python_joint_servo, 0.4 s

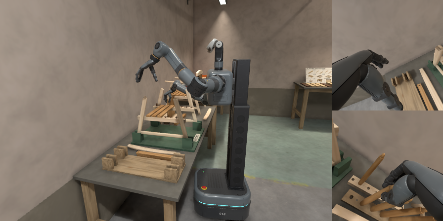R joints 4 32 19 108 30 -82 5, 525 -490 214, 0 0 -100, 98 -19 0, 9, tips 16 32 123, 24 58 125, 6 58 124, -13 55 121. L joints 52 82 -11 119 81 -97 45, 530 294 549, 0 0 -100, -100 0 0, 96, tips 17 13 122, 29 -106 123, 6 -107 125, -18 -107 121. Torso joints 594. Base. Camera 201 1554 703, 16 -95 -27, -99 -16 -4
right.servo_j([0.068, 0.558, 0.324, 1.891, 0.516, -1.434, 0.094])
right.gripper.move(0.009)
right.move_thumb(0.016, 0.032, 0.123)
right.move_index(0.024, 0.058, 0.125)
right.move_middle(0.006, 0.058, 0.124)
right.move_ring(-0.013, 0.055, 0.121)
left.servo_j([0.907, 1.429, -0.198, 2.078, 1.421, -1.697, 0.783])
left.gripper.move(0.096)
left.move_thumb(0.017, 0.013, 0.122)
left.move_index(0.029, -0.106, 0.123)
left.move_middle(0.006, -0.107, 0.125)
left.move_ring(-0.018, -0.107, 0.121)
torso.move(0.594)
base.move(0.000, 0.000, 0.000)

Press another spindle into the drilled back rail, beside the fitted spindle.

right.servo_j([0.095, 0.582, 0.341, 1.915, 0.536, -1.491, 0.108])
right.gripper.move(0.000)
right.move_thumb(0.020, 0.057, 0.114)
right.move_index(0.023, 0.041, 0.118)
right.move_middle(0.006, 0.051, 0.121)
right.move_ring(-0.013, 0.053, 0.121)
